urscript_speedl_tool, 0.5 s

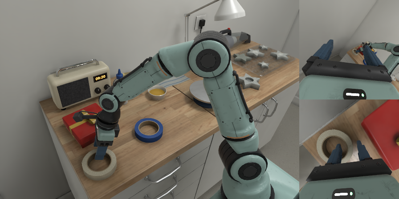R -158 611 494, -28 96 -7, -26 0 97, 48. L 191 277 31, -93 14 32, 26 -36 90, 94. Camera 1510, 2 61 79, 100 -3 0

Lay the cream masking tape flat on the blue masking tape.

speedl(in_tool([0.000, 0.002, 0.007, 0.00, 0.00, 0.00]), a=5) # right
rq_move(234) # right
speedl(in_tool([0.000, 0.000, 0.000, 0.00, 0.00, 0.00]), a=5) # left
rq_move(0) # left
